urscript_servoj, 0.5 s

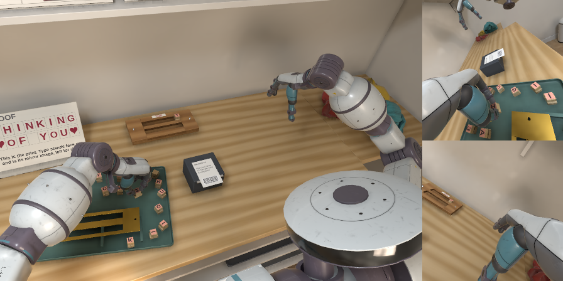R joints 107 55 -40 117 -116 101 -135, 720 -282 246, 0 0 -100, 100 0 0, 119, tips 21 -14 152, 30 130 154, 6 130 155. L joints 139 74 -103 115 115 -57 -38, 634 287 76, -1 0 -100, -31 95 1, 3, tips 21 -41 152, 24 -74 154, 9 -54 80. Torso joints 277. Base. Camera -13 418 1018, 60 -35 -72, -39 -91 12
servoj([1.8681, 0.9644, -0.7042, 2.0364, -2.0273, 1.7676, -2.3492]) # right
rq_move(0) # right
set_thumb([0.021, -0.014, 0.152]) # right
set_index([0.030, 0.130, 0.154]) # right
set_middle([0.006, 0.130, 0.155]) # right
servoj([2.4311, 1.2943, -1.7999, 2.0114, 2.0018, -1.0033, -0.6608]) # left
rq_move(248) # left
set_thumb([0.021, -0.041, 0.152]) # left
set_index([0.024, -0.074, 0.154]) # left
set_middle([0.009, -0.054, 0.080]) # left
set_torso([0.277])
set_base([0.000, 0.000, 0.0000])

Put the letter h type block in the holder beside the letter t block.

servoj([1.8677, 0.9653, -0.7035, 2.0369, -2.0268, 1.7672, -2.3493]) # right
servoj([2.4836, 1.0805, -1.8444, 1.9151, 1.7571, -0.8842, -0.0938]) # left
rq_move(255) # left
set_thumb([0.023, -0.055, 0.148]) # left
set_index([0.026, -0.061, 0.150]) # left
set_middle([0.009, -0.055, 0.078]) # left
set_base([0.000, 0.000, -0.0002])
